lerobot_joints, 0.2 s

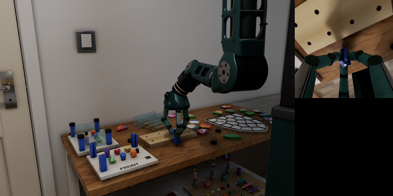R joints 27 -11 103 33 -68 122, 350 -75 62, 1 0 -100, -91 -42 0, 18, tips 0 -17 152, 15 9 152, -15 8 152. Torso joints 806. Base. Camera -234 516 381, 77 -60 -22, -62 -78 -3
{"j1.pos": 27.1, "j2.pos": -11.3, "j3.pos": 103.2, "j4.pos": 33.2, "j5.pos": -68.0, "j6.pos": 121.7, "grip.pos": 12, "thumb_x.pos": 0.0, "thumb_y.pos": -17.0, "thumb_z.pos": 151.7, "index_x.pos": 15.5, "index_y.pos": 8.9, "index_z.pos": 151.6, "middle_x.pos": -14.6, "middle_y.pos": 8.4, "middle_z.pos": 151.8, "t1.pos": 805.9, "forward.pos": 0.0, "left.pos": 0.0, "turn_left.pos": 0.0}

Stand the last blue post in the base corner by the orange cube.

{"j1.pos": 26.0, "j2.pos": -11.2, "j3.pos": 106.2, "j4.pos": 34.8, "j5.pos": -74.2, "j6.pos": 117.9, "grip.pos": 2, "thumb_x.pos": 0.0, "thumb_y.pos": -11.1, "thumb_z.pos": 148.9, "index_x.pos": 9.4, "index_y.pos": 5.9, "index_z.pos": 148.6, "middle_x.pos": -7.6, "middle_y.pos": 4.4, "middle_z.pos": 148.9, "t1.pos": 805.9, "forward.pos": 0.0, "left.pos": 0.0, "turn_left.pos": 0.0}
